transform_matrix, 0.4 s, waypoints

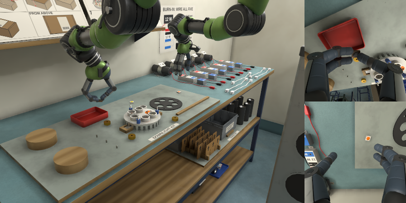R 515 -416 118, 0 0 -100, -9 100 0, 84, tips 0 -51 145, 12 50 147, -12 50 147. L 565 75 87, 1 3 -100, -42 -90 -3, 8, tips 0 12 129, 12 -13 130, -12 -13 130. Base. Camera -129 582 425, 60 -71 -38, -76 -65 0
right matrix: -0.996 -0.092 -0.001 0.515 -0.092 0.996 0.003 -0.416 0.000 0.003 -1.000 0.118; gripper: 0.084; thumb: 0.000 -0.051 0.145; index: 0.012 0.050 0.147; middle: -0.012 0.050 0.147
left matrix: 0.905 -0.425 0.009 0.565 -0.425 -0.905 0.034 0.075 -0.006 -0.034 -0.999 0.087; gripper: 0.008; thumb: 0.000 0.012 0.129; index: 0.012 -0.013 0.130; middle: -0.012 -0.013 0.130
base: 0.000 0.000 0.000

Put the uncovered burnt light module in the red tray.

right matrix: -0.996 -0.093 0.000 0.515 -0.093 0.996 0.003 -0.416 0.000 0.003 -1.000 0.118; thumb: 0.000 -0.052 0.145; middle: -0.012 0.051 0.147
left matrix: 0.955 0.295 -0.010 0.604 0.295 -0.955 0.037 0.108 0.001 -0.038 -0.999 0.070; gripper: 0.000; thumb: 0.000 0.007 0.126; index: 0.012 -0.008 0.128; middle: -0.012 -0.008 0.128
